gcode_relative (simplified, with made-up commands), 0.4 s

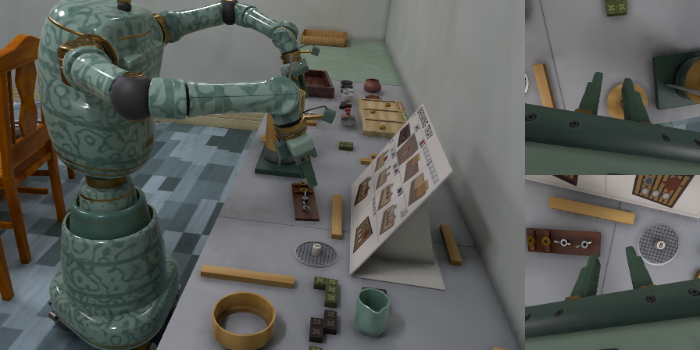R 661 -336 144, 34 16 -93, 40 -92 -1, 36. L 608 261 155, 36 -13 -92, -35 -94 -1, 28. Base. Camera 674 -1311 618, -11 89 -44, 99 14 4

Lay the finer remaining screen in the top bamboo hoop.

T1 G91 G1 X26.8 Y-68.0 Z-53.5 A0.3 B0.3 C-8.4 S36.4
